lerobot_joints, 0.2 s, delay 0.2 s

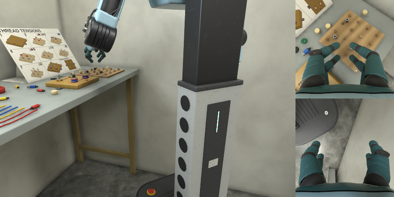R joints -12 5 -13 26 -50 -2 88, 134 -260 528, 22 -1 -98, 88 -42 20, 112, tips 19 -66 131, 19 66 131, -19 66 131, -19 -66 131. L joints -12 24 0 118 20 -64 97, 487 293 944, 64 -5 -77, -8 -100 0, 23, tips 19 19 131, 19 -19 131, -19 -19 131, -19 20 131. Torso joints 829. Base. Camera -653 503 1076, 86 -40 -31, -42 -91 -1
{"right_j1.pos": -11.6, "right_j2.pos": 5.3, "right_j3.pos": -12.7, "right_j4.pos": 25.7, "right_j5.pos": -49.7, "right_j6.pos": -1.6, "right_j7.pos": 88.5, "right_grip.pos": 100, "right_thumb_x.pos": 18.6, "right_thumb_y.pos": -65.9, "right_thumb_z.pos": 131.1, "right_index_x.pos": 18.6, "right_index_y.pos": 65.7, "right_index_z.pos": 131.2, "right_middle_x.pos": -18.6, "right_middle_y.pos": 65.7, "right_middle_z.pos": 131.2, "right_ring_x.pos": -18.6, "right_ring_y.pos": -65.8, "right_ring_z.pos": 131.2, "left_j1.pos": -11.6, "left_j2.pos": 24.1, "left_j3.pos": 0.3, "left_j4.pos": 117.6, "left_j5.pos": 19.6, "left_j6.pos": -64.4, "left_j7.pos": 97.2, "left_grip.pos": 20, "left_thumb_x.pos": 18.6, "left_thumb_y.pos": 19.3, "left_thumb_z.pos": 130.9, "left_index_x.pos": 18.6, "left_index_y.pos": -19.4, "left_index_z.pos": 131.0, "left_middle_x.pos": -18.6, "left_middle_y.pos": -19.3, "left_middle_z.pos": 130.8, "left_ring_x.pos": -18.6, "left_ring_y.pos": 19.8, "left_ring_z.pos": 131.2, "t1.pos": 829.2, "forward.pos": 0.0, "left.pos": 0.0, "turn_left.pos": 0.0}

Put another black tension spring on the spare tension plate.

{"right_j1.pos": -11.8, "right_j2.pos": 5.3, "right_j3.pos": -12.8, "right_j4.pos": 25.8, "right_j5.pos": -49.7, "right_j6.pos": -1.6, "right_j7.pos": 88.5, "right_grip.pos": 100, "right_thumb_x.pos": 18.6, "right_thumb_y.pos": -65.8, "right_thumb_z.pos": 131.2, "right_index_x.pos": 18.6, "right_index_y.pos": 65.7, "right_index_z.pos": 131.2, "right_middle_x.pos": -18.6, "right_middle_y.pos": 65.7, "right_middle_z.pos": 131.2, "right_ring_x.pos": -18.6, "right_ring_y.pos": -65.7, "right_ring_z.pos": 131.2, "left_j1.pos": -3.5, "left_j2.pos": 21.5, "left_j3.pos": -6.7, "left_j4.pos": 104.5, "left_j5.pos": 19.4, "left_j6.pos": -57.6, "left_j7.pos": 92.8, "left_grip.pos": 20, "left_thumb_x.pos": 18.6, "left_thumb_y.pos": 19.3, "left_thumb_z.pos": 130.9, "left_index_x.pos": 18.6, "left_index_y.pos": -19.3, "left_index_z.pos": 131.0, "left_middle_x.pos": -18.6, "left_middle_y.pos": -18.9, "left_middle_z.pos": 130.4, "left_ring_x.pos": -18.6, "left_ring_y.pos": 19.4, "left_ring_z.pos": 130.5, "t1.pos": 829.2, "forward.pos": 0.1, "left.pos": 0.0, "turn_left.pos": 0.0}
